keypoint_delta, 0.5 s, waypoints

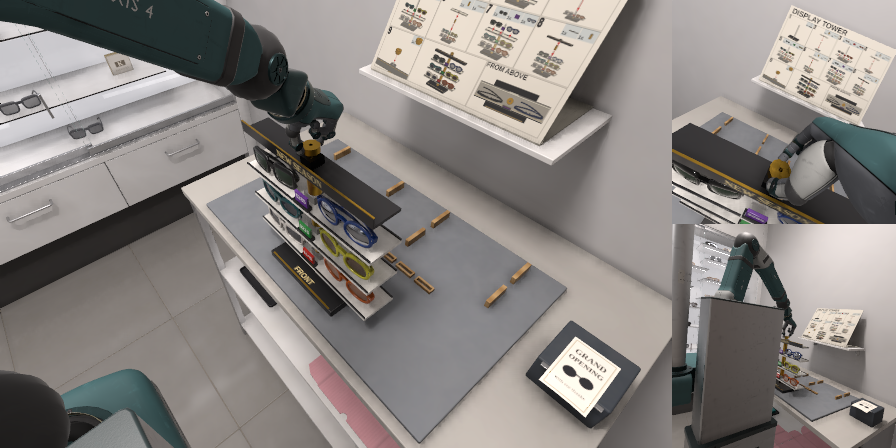R -55 367 548, -20 94 26, 81 1 58, 13, tips 14 27 124, 15 66 125, 7 43 64. Base. Camera 712, -2 71 70, 100 3 0

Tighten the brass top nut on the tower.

R504534442486429620505439594t500498500i500502500m500500500 B500500500
